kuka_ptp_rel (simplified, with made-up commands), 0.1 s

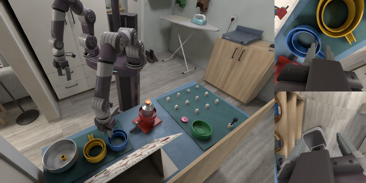R joints 12 -14 42 125 0 19 0, 310 -244 211, 14 -3 -99, -21 -98 0, 94. L joints 4 46 22 79 0 33 -3, 514 224 84, 0 0 -100, 2 -100 0, 29. Torso joints 716. Base. Camera 843 552 740, -70 -32 -64, -40 92 -1

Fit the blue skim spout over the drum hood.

L: PTP_REL {A1 -0.03, A2 0.85, A3 0.39, A4 -0.31, A5 -0.01, A6 -0.92, A7 0.04}
L: GRIP(20.0)
